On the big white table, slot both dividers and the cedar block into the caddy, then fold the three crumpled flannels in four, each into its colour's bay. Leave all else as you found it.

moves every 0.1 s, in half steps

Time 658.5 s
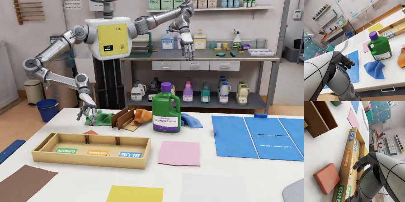C524 R409660555466583456582503443082t511502634i526601636m507600635r490544571e322600617 L556597651500600500479500598104t509510633i525388635m507387635r489387631e571531762

R524526524486518510500
R524528522484518511500
R522526521483516509500
R520524521485514509500
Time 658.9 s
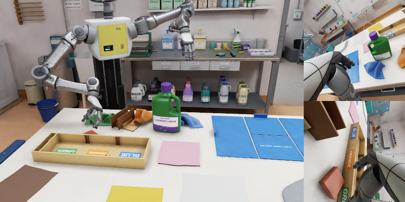C524 R414666559454575452573501432091t510497634i526604635m507605635r490544571e332612618 L556597651500600500479500598104t509510633i525388635m507387635r489387631e571531762

R515518518489512508500e542532499
R512512514493510505500
R505506507
R501502504498502500500
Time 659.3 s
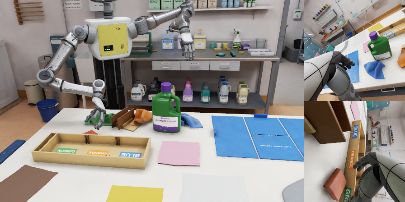C524 R416668562449571451569500428091t510497634i526604635m507605635r490544571e338617618 L556597651500600500479500598104t509510633i525388635m507387635r489387631e571531762

hold
hold
R498508500
R498520500
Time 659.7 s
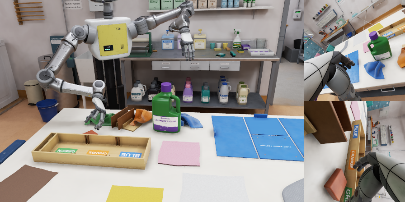C524 R416669562449571451569500428091t510497634i526604635m507605635r490544571e338618618 L556597651500600500479500598104t509510633i525388635m507387635r489387631e571531762

R498532502
R496540503
R496540503
R498536502500500500500
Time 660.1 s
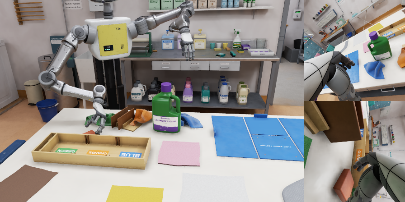C524 R416677562449571451569500428091t510497634i526604635m507605635r490544571e340621620 L556597651500600500479500598104t509510633i525388635m507387635r489387631e571531762

R498530500
R498526500
R498518502e506502499
R498512502
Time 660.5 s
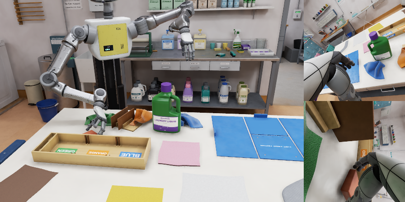C524 R416682562449571451569500428091t510497634i526604635m507605635r490544571e341623621 L556597651500600500479500598104t509510633i525388635m507387635r489387631e571531762

hold
hold
Rt500502500i500499500m500498500
Rt501505500i500495500m500495500
hold
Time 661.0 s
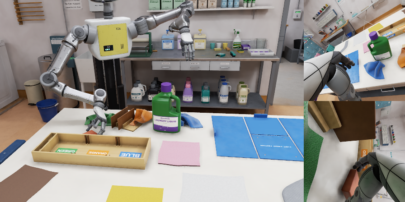C524 R416683562449571451569500428084t510501634i526601636m507601635r490544571e341623621 L556597651500600500479500598104t509510633i525388635m507387635r489387631e571531762

Rt501504500i500495500m500495500
Rt501505500i500495500m500495500
Rt501505500i500495500m500495500
Rt501505500i500495500m500495500
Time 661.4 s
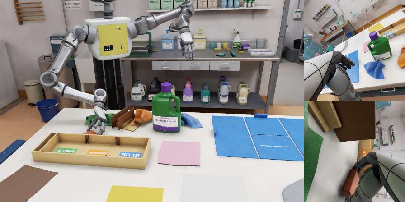C524 R416683562449571451569500428074t511506634i525596635m507596635r490544571e341623621 L556597651500600500479500598104t509510633i525388635m507387635r489387631e571531762

Rt501505500i500495500m500495500
Rt501505500i500495500m500495500
Rt500500501i500495500m500495500
Rt500505500i500498500m500498500
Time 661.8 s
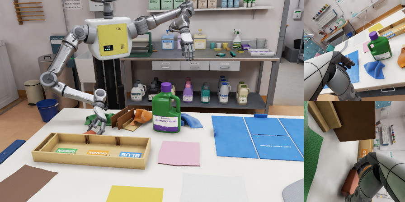C524 R416683562449571451569500428068t511507634i526591635m507591635r490544571e341623621 L556597651500600500479500598104t509510633i525388635m507387635r489387631e571531762

Rt501516499i500494500m500495499r500500498
Rt502527497i499491499m500491498r499500497
Rt502528496i499488499m500488498
Rt502528496i499485499m500486498r500500497
Rt502527496r500500497
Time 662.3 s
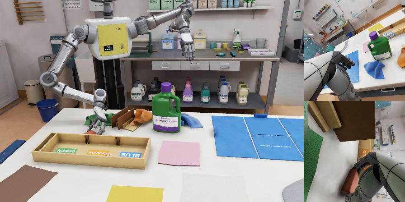C524 R416683562449571451569500428064t512511634i526591635m507592635r489544568e341623621 L556597651500600500479500598104t509510633i525388635m507387635r489387631e571531762

Rt502527496m499485497r500500497
Rt502527496r500500497
Rt502527496r500501497
Rt502528496m500486498r500501497
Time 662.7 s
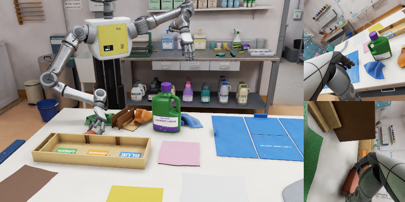C524 R416683562449571451569500428064t512511634i526591635m507591635r489544564e341623621 L556597651500600500479500598104t509510633i525388635m507387635r489387631e571531762

Rt502528496r500501497
R500500502t502528496
Rt502528496r500501498
Rt502528496
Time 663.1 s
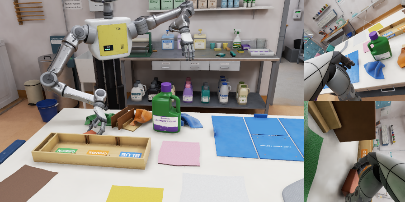C524 R416683562449571451569500428064t512510634i526591635m507591635r489546561e341623621 L556597651500600500479500598104t509510633i525388635m507387635r489387631e571531762

Rt502528496r500501499
Rt502528496
Rt502528496
R498496502t502528496
R498492502t502528496
R498482500t502528496
R498470500t502528496
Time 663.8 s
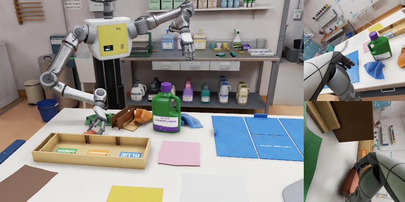C524 R416681562449571451569500428064t512511634i526591635m507591635r489546560e341622621 L556597651500600500479500598104t509510633i525388635m507387635r489387631e571531762

R498454500t502528496
R498438502t502528496
R498424500t502528496e492470479
R498410500t502528496e494464475
